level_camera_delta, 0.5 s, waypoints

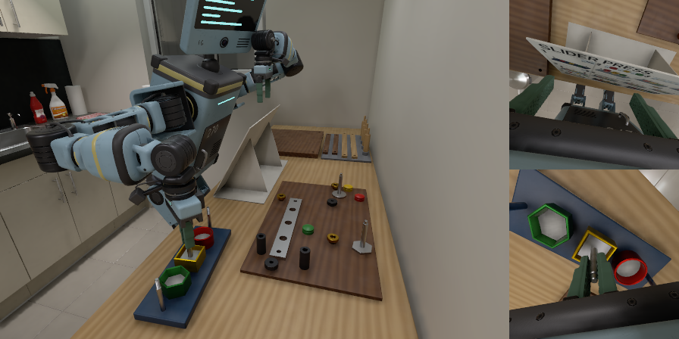R -163 390 512, 0 100 0, -53 0 85, 11. L 34 166 1133, 0 100 0, -29 0 -96, 110. Base. Camera 478, -1 39 92, 100 3 0

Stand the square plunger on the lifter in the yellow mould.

R500501500500500500515 L500500500 B500500500
